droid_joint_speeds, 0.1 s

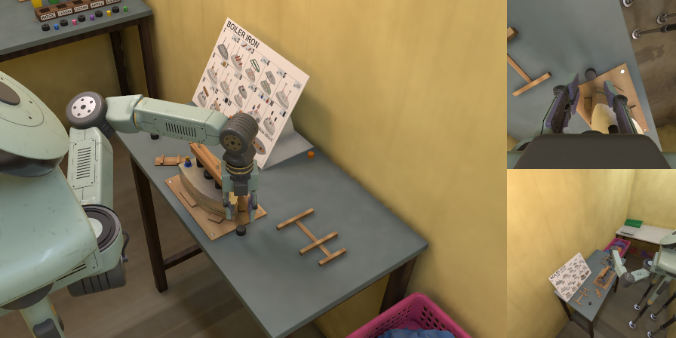R joints -72 107 74 124 67 94 -117, 595 40 77, 0 1 -100, -88 48 1, 42. Torso joints 604. Base. Camera 122 -726 1023, 41 62 -67, 83 -55 0

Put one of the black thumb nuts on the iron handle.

[0.00, -0.03, 0.08, 0.04, 0.07, -0.06, -0.02, 0.65, 0.000, 0.000, 0.000, 0.00]
